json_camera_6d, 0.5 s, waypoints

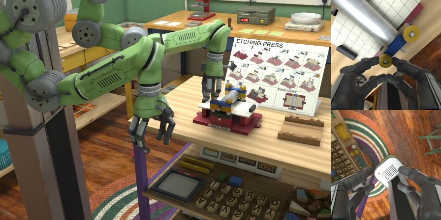R -34 90 1012, 4 90 43, -81 28 -52, 48, tips 18 -32 146, 18 32 147, -18 32 146, -18 -32 147. L 175 -56 1433, -7 91 41, 13 42 -90, 18, tips 18 16 147, 18 -18 147, -18 -4 143, -18 6 143. Base. Camera 715, -4 -90 -43
{"right": {"position": [-0.034, 0.090, 1.012], "rotation": [0.590, 0.327, -0.738, -0.807, 0.283, -0.519], "gripper": 0.048, "thumb": [0.018, -0.032, 0.146], "index": [0.018, 0.032, 0.147], "middle": [-0.018, 0.032, 0.146], "ring": [-0.018, -0.032, 0.147]}, "left": {"position": [0.175, -0.056, 1.433], "rotation": [0.989, 0.014, 0.145, 0.125, 0.419, -0.899], "gripper": 0.018, "thumb": [0.018, 0.016, 0.147], "index": [0.018, -0.018, 0.147], "middle": [-0.018, -0.004, 0.143], "ring": [-0.018, 0.006, 0.143]}, "base": [0.000, 0.000, 0.000]}

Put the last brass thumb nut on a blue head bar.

{"right": {"position": [-0.034, 0.090, 1.012], "rotation": [0.589, 0.324, -0.740, -0.807, 0.283, -0.518], "gripper": 0.048, "thumb": [0.018, -0.032, 0.146], "index": [0.018, 0.032, 0.147], "middle": [-0.018, 0.032, 0.146], "ring": [-0.018, -0.032, 0.147]}, "left": {"position": [0.175, -0.058, 1.439], "rotation": [0.960, 0.185, -0.208, -0.269, 0.422, -0.866], "gripper": 0.004, "thumb": [0.018, -0.004, 0.137], "index": [0.019, 0.010, 0.133], "middle": [-0.018, 0.011, 0.135], "ring": [-0.018, -0.010, 0.135]}, "base": [0.000, 0.000, 0.000]}
